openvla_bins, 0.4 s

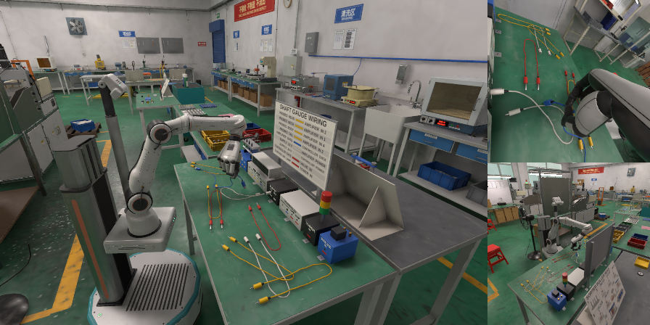R -49 80 1304, 4 92 40, -35 39 -85, 0, tips 25 58 154, 28 73 156, 9 64 89, -14 61 79, -31 59 72. Base. Camera 1554, 0 -91 -42

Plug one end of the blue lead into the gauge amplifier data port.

139 109 166 129 126 129 0 128 128 128 128 128 128 128 128 128 128 128 128 128 128 128 128 128 128
